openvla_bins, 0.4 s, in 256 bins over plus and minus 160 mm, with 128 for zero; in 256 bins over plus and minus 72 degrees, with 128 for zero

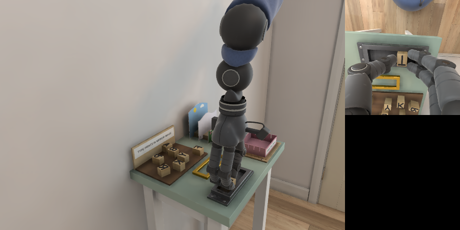R 143 157 619, 4 93 37, -62 31 -72, 21, tips 0 -23 177, 15 20 177, -15 20 178. Camera 409, -5 -93 -36

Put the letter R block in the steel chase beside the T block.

123 112 123 131 127 134 51 128 125 128 128 131 128 128 131 128
